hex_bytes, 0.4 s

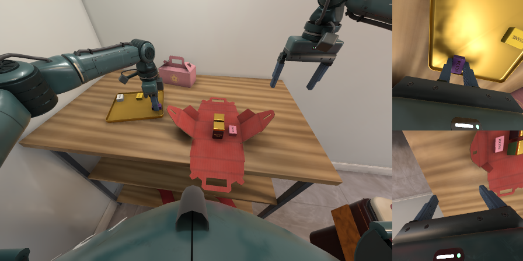R 294 215 405, 1 100 0, -99 1 13, 98. L -168 358 491, 1 100 0, -16 0 99, 26. Base. Head -1 46. Camera 1177, 0 72 69, 100 0 0

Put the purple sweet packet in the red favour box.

8008008008008008001B67E17E651A80180186EC92800800800800800
